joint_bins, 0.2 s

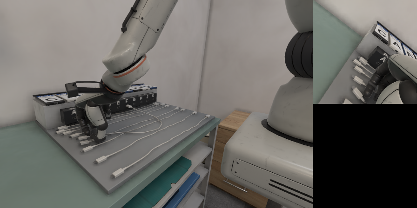R joints -36 25 127 -116 30 131, 555 262 10, 11 -1 -99, 99 -1 11, 4, tips 23 49 154, 25 85 157, 9 62 105, -14 57 94, -31 55 85. Torso joints 508. Base. Camera 122 465 254, 62 -74 -27, -76 -65 5

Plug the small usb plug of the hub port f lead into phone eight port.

128 132 127 122 129 134 7 128 128 128 128 128 128 128 128 128 128 128 128 128 128 128 128 128 128 128
